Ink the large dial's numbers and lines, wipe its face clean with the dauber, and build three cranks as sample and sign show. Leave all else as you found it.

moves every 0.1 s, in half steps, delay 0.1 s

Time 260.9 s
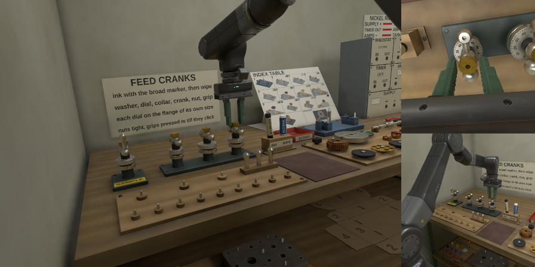C513 R522538445501600500405501469031e551445364

R502498498500500500500
hold
hold
hold
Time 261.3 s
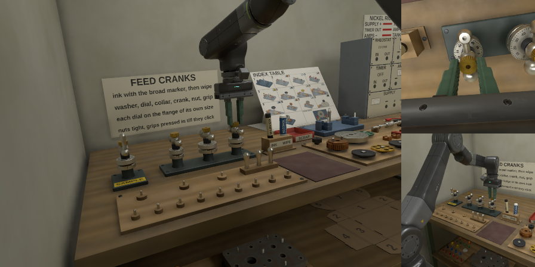C513 R522538445500600500405500468024e551445364

R502500498500546500500
R502500498500594500500
R502500498500610500500
R502500498500610500500
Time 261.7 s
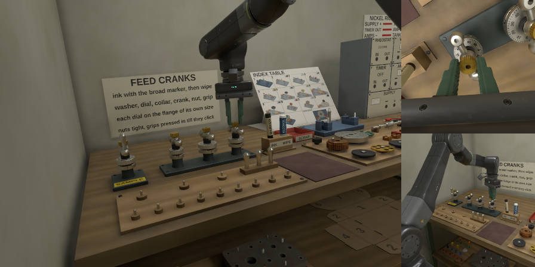C513 R522538445500600500401500512024e551445364

R502500498500612500500
R502500498500612500500
R502500498500610500500
R502500498500610500500
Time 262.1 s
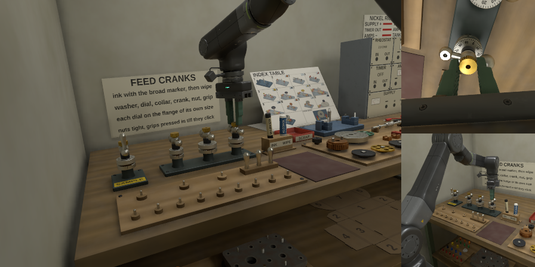C513 R522538445500600500443500582024e551445364

R502500498500612500500
R502500498500612500500
R502500498500612500500
R502500498500610500500
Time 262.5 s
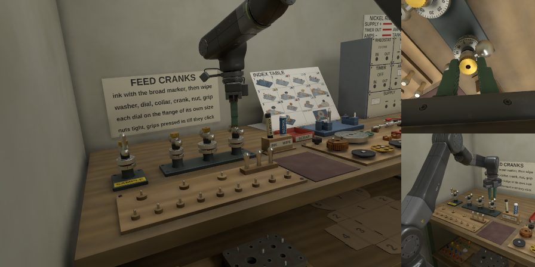C513 R522538446500600500522500598024e551445364

R502500498500610500500
R502500498500612500500
R501500496500612500500
R501500496500612500500
